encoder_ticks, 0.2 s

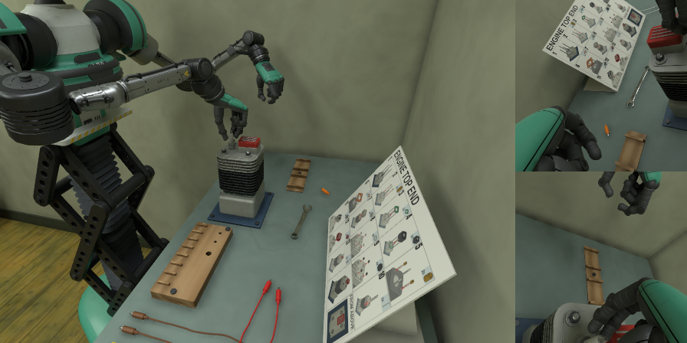R joints 75 28 -82 101 69 -57 13, 443 65 255, 0 -1 -100, 48 88 -1, 17, tips 15 31 124, 24 63 126, 7 63 125, -10 41 66, -21 39 58. L joints 25 44 -3 101 65 -87 -25, 490 310 278, -1 2 -100, -77 64 2, 10, tips 18 -29 106, 18 -64 108, 7 -44 74, -10 -40 66, -21 -39 59. Torso joints 388. Base. Camera 747 -676 582, -25 83 -49, 96 28 -1
2903,2368,1111,3199,2830,1395,2192,17,15,31,124,24,63,126,7,63,125,-10,41,66,-21,39,58,2331,2548,2010,3199,2783,1062,1768,10,18,-29,106,18,-64,108,7,-44,74,-10,-40,66,-21,-39,59,388,0,0,2048

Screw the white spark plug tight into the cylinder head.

2894,2338,1147,3085,3072,1367,1758,17,14,31,125,24,63,126,7,63,125,-10,41,66,-21,39,60,2332,2548,2010,3199,2783,1061,1768,10,18,-29,106,17,-64,108,6,-44,74,-10,-40,66,-21,-39,59,388,0,0,2048
